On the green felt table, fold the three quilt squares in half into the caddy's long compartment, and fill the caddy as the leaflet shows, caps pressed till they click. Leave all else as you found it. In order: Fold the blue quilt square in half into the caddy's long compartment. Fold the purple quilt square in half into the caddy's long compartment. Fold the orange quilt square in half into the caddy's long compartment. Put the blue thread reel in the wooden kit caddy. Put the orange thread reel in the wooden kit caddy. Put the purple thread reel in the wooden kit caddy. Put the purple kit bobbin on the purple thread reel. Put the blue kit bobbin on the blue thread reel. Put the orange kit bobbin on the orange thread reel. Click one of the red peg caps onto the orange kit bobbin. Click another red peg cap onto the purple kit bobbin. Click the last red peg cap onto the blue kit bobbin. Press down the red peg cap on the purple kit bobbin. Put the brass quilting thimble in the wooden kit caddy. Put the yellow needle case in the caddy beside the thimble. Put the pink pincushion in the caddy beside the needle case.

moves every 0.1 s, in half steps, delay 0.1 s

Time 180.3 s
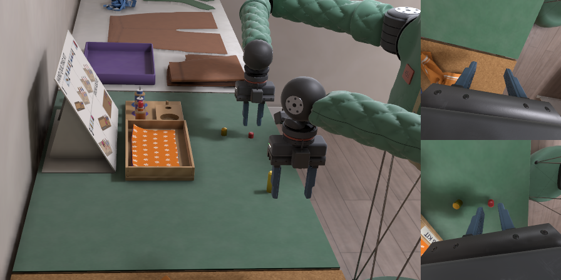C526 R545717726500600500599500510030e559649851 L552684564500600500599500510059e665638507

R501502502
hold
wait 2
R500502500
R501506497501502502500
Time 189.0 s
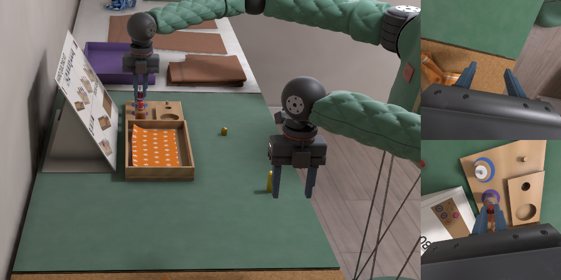C526 R459708752500600500600500510015e550647841 L553684564500600500599500510059e665638507

hold
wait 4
R503502501
R503508501
R503514501
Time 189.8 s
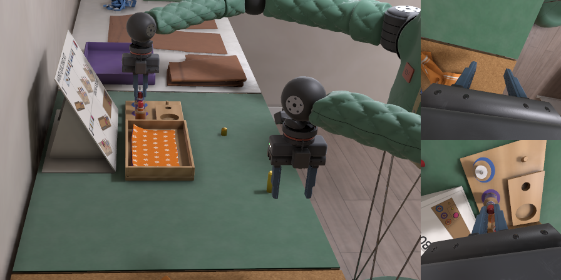C526 R459708752500600500600500510015e550647841 L553684564500600500599500510059e665639507

R503516501
R501518502
R501520502
R501520502
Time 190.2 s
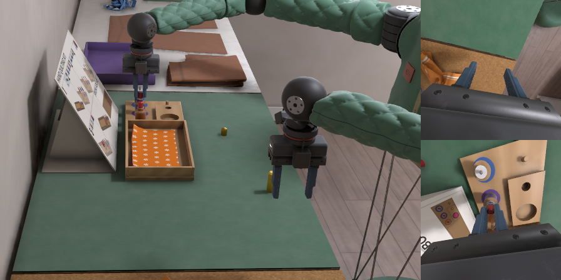C526 R459709752500600500600500509015e550647841 L553684564500600500599500510059e665638507

hold
R502518503
R502518503
hold
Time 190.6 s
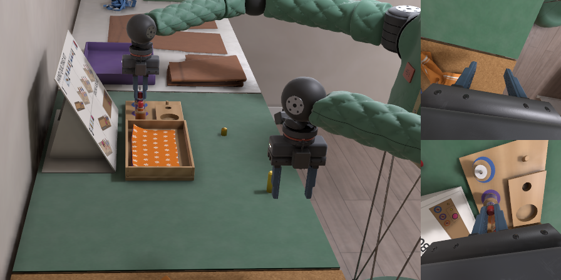C526 R459710752500600500600500510015e550648840 L553684564500600500599500510059e665639507

R502518503
hold
hold
R504512502
R504506502
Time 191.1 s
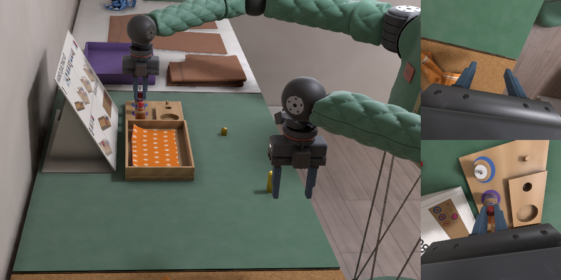C526 R459710752500600500600500510015e550648840 L553684564500600500599500510059e665639507

R502502503
R502498503500500500510
hold
R503496501
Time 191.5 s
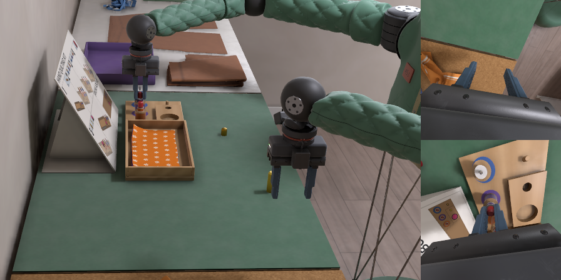C526 R459710752500600500600500510015e550648841 L552684564500600500599500510059e665639507

hold
hold
hold
R502492503
R502486503
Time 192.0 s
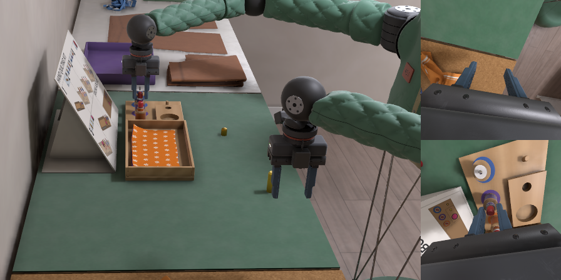C526 R459710752500600500600500510025e550648841 L553684564500600500599500510059e665639507

R501480502
R501476502
R501474502
R503476501
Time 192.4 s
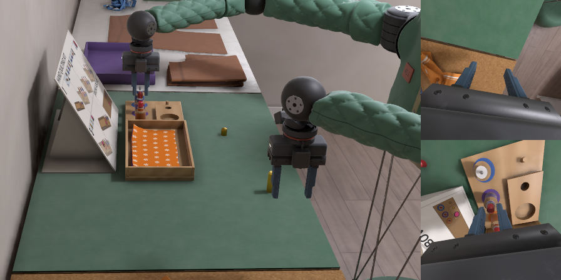C526 R459706752500600500600500510025e550647841 L553684564500600500599500510059e665639507

R503486501
hold
R501498502500500500475
R501498502
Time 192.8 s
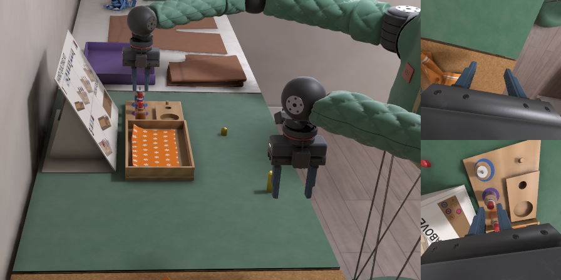C526 R459703752500600500600500510025e550646841 L553684564500600500599500510059e665639507

hold
hold
hold
hold
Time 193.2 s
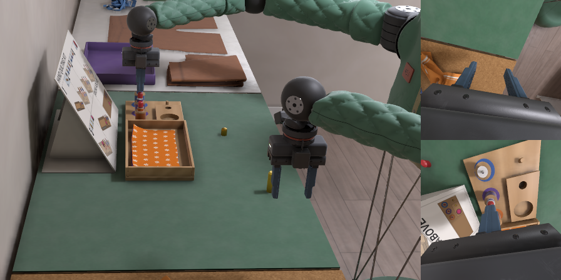C526 R459703752500600500600500510000e550646841 L553684564500600500599500510059e665639507

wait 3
R503500501500498500500
R503502501
R503502501
R501502502
R501502502
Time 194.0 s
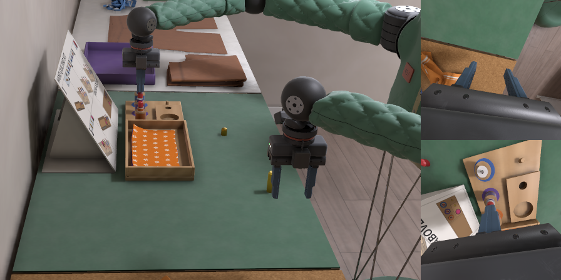C526 R459704752500600500599500510000e550646841 L553684564500600500599500510059e665639507

R501502502
hold
R503500501
R503502501
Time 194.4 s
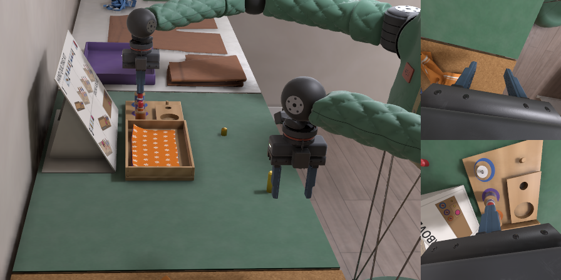C526 R459705752500600500599500510000e550646841 L553684564500600500599500510059e665639507

hold
R501498502
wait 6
R504504502
R504510502
R504516502
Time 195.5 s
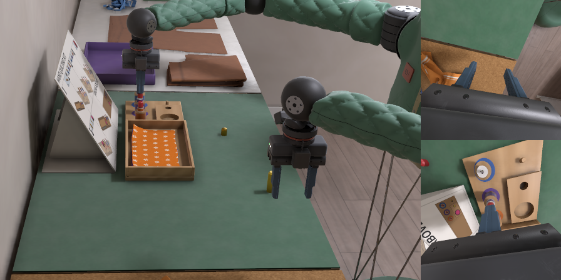C526 R459705752500600500599500510000e550647841 L553684564500600500599500510059e665638507

R504520502
R504524502
R504528502
hold
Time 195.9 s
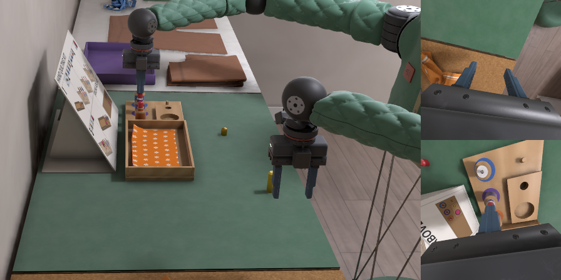C526 R459705752499600500599501510000e550647841 L553684564500600500599500510059e665638507

hold
R502530503
hold
R502528503
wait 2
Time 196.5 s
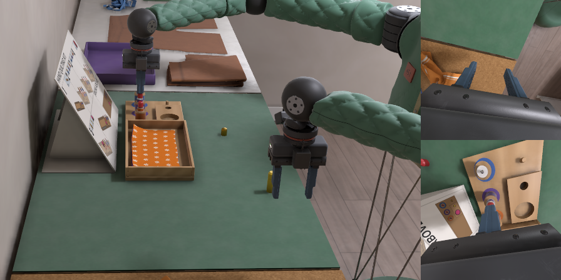C526 R459705752499600500599501510000e550647841 L553684564500600500599500510059e665639507

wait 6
R504520502
R504512502
R504504502
R504498502
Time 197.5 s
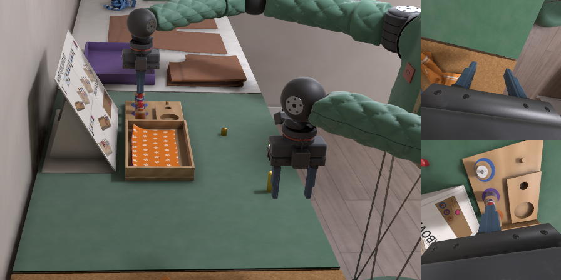C526 R459705752500600500599500510000e550647841 L552684564500600500599500510059e665639507

R504494502
R504490502500500500526
hold
hold
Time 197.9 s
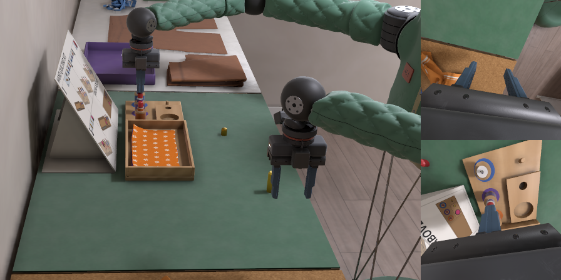C526 R459704752500600500599500510000e550647841 L552684564500600500599500510059e665639507

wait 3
R501498502
hold
hold
R500504500
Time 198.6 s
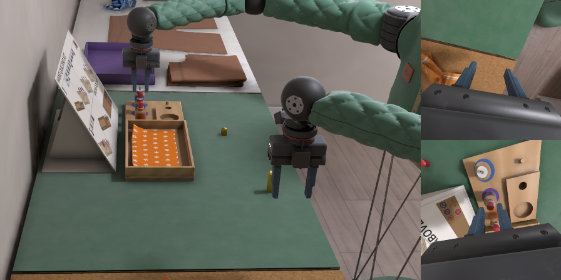C526 R459704752500600500599500510026e550647841 L553684564500600500599500510059e665638507

R500510500498502501500
R501514502
R501512502
R503512501
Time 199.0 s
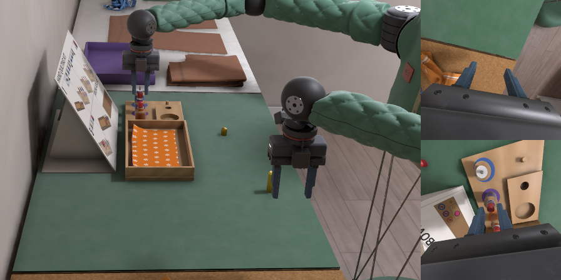C526 R459707752500600500600500510026e550648841 L553684564500600500599500510059e665639507

R503510501
hold
R501500502
R501498502500500500474
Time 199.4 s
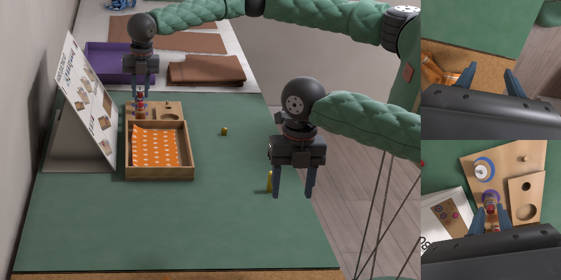C526 R459709752500600500600500510026e550649841 L553684564500600500599500510059e665639507

hold
hold
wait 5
R501496502
R501494502
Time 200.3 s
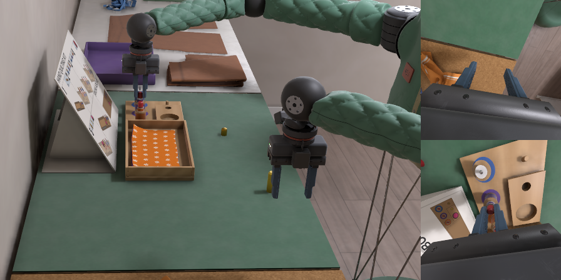C526 R459709752500600500600500510015e550649841 L553684564500600500599500510059e665639507

hold
R503498501
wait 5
R501498502500500500510
R501498502500500500509
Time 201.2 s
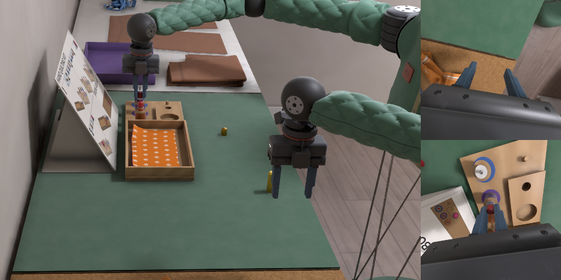C526 R459709752500600500600500510015e550649841 L553684565500600500599500510059e665639507

hold
hold
hold
hold
R504488502
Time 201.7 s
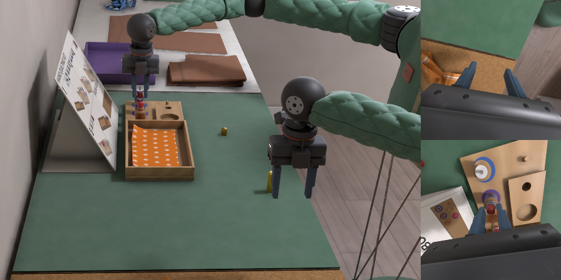C526 R459709752500600500600500510024e550649841 L553684564500600500599500510059e665639507

R504480502
R501472502
R501466502
R495458508
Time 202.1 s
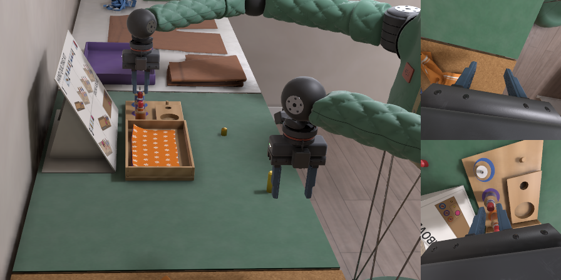C526 R459705752500600500600500510024e550648841 L553684565500600500599500510059e665639507

R490458518
R478470533
R466486544
R459496551e490500487
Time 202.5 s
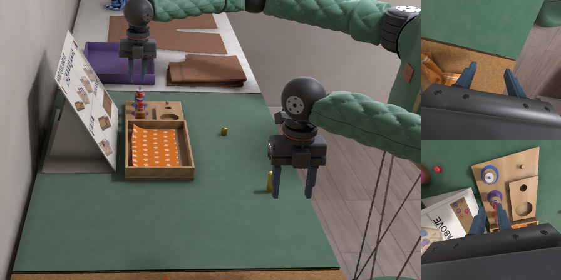C526 R455698757500600500600500510024e551645841 L553684564500600500599500510059e665639507

R460498553e487500487
R462496552500500500500e489502486
R462498549e487504482
R461498548e486504481
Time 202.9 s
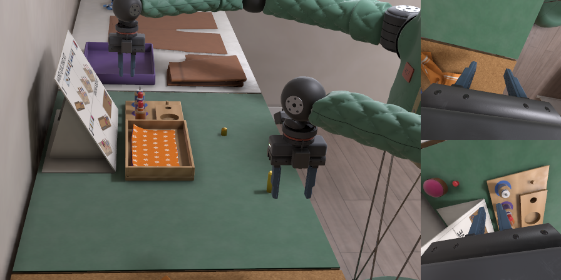C526 R446698768501600500600499510024e550645841 L553684565500600500599500510059e665638507

R458500547e482506476
R452504539e477508467
R447508528e467506455
R443512514e460510440
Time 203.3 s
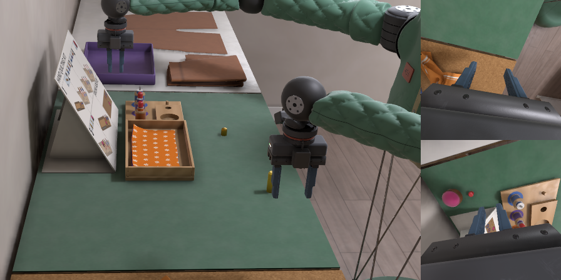C526 R435699777501600499600500510024e548645838 L553684565500600500599500510059e665638507

R444514504e460508435
R451522500
R461526501
R477532500
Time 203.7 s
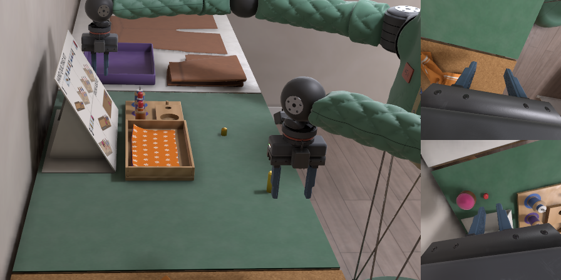C526 R423703779501600500600499510024e542646829 L552684564500600500599500510059e665639507

R491534501
R499530503
R501526502
R500518500
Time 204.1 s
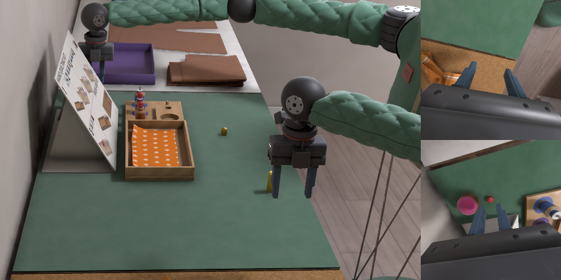C526 R421711779500600500600500509024e540650825 L553684565500600500599500510059e665639507

R502512499
hold
R503500501
hold
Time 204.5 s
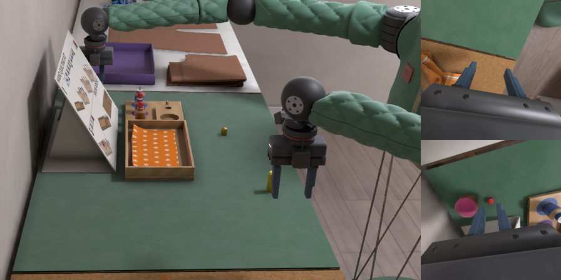C526 R421713779500600500600500510024e540651825 L553684564500600500599500510059e665639507

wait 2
R503502501
R503506501
R503508501
R503508501
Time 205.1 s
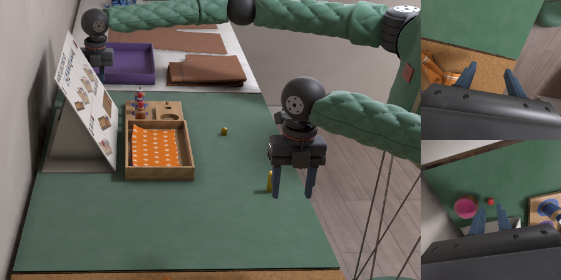C526 R421715779500600500600500510024e540652825 L553684564500600500599500510059e665639507

R503508501
R503508501
R503508501
R503508501
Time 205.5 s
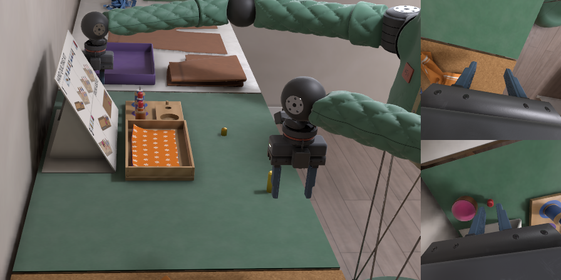C526 R421717779500600500600500510024e540653825 L553684565500600500599500510059e665639507

R501508502
R501508502
R503508501
R503508501
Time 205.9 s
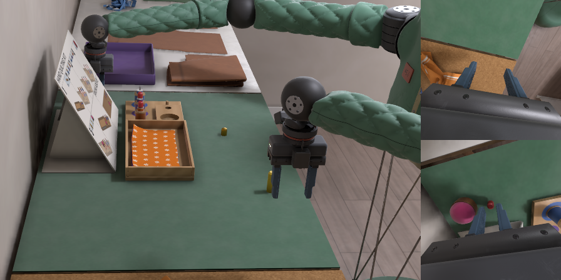C526 R421720779500600500600500510024e540654824 L553684565500600500599500510059e665639507

R503510501
R503510501
R503508501e489502479
R501508502e488502477
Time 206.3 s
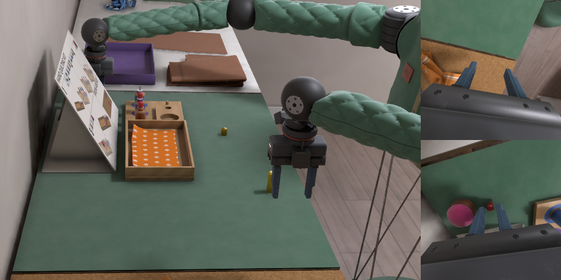C526 R421722778500600500600500510024e540655824 L553684565500600500599500510059e665639507

R501506502e488508477
R504508502e489516479
R504508502
R501508502
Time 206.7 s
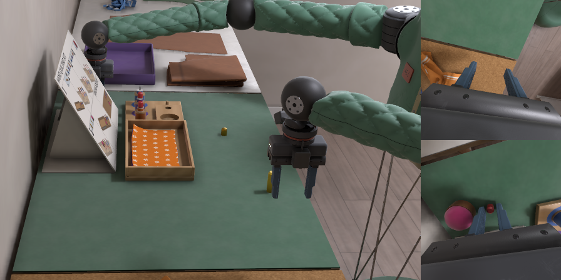C526 R421725779500600500600500510024e540655824 L553684564500600500599500510059e665639507

hold
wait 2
R504496502
R504496502500500500476
hold
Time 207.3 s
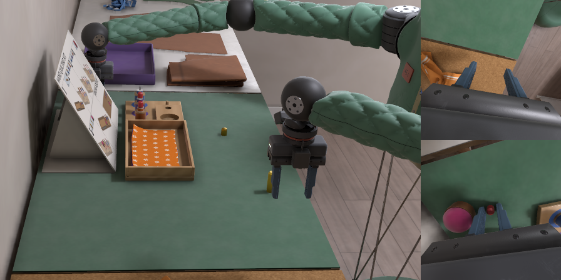C526 R421726779500600500600500510024e540656824 L553684564500600500599500510059e665639507

hold
hold
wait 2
R503490501
R503480501
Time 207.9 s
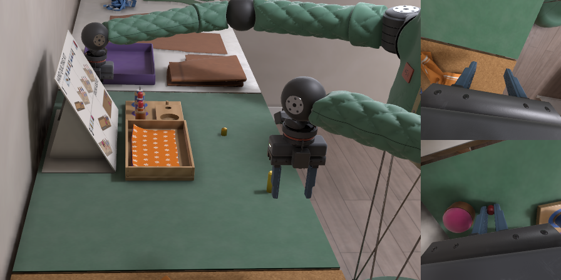C526 R421725779500600500600500510015e540656824 L553684565500600500599500510059e665639507

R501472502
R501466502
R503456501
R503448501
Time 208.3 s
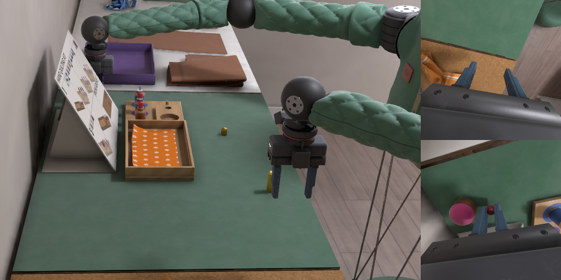C526 R421719779500600500600500510015e540654824 L553684565500600500599500510059e665639507

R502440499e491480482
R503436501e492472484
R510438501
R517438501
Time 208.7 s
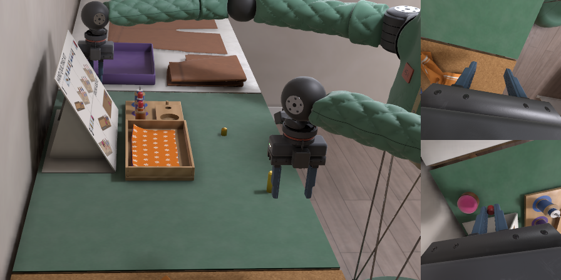C526 R421707779500600500600500510015e540649825 L553684565500600500599500510059e665639507

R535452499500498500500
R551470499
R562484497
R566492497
